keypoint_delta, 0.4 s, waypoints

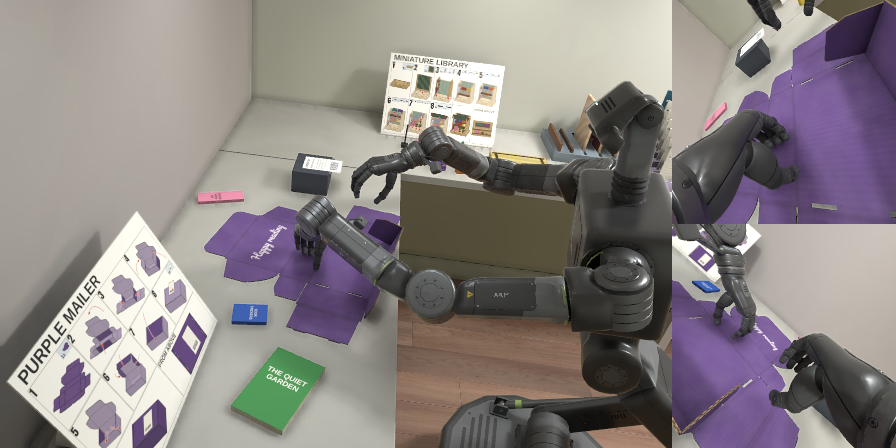R 152 759 1276, -33 94 -7, -93 -34 -12, 44, tips 15 18 125, 21 77 125, 4 76 125, -12 76 122, -28 79 109. L 25 855 1114, 0 100 0, 8 0 -100, 43, tips 15 -18 124, 21 -75 126, 4 -76 125, -12 -77 122, -28 -78 110. Base. Camera 1658, 5 56 83, 100 -9 0

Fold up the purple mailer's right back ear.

R469519546464493490483482474t500500500i500498500m500500500l500500500 L497516500500499501499499501t500500500i500499499m500500500r500500500l500500500 B500500500
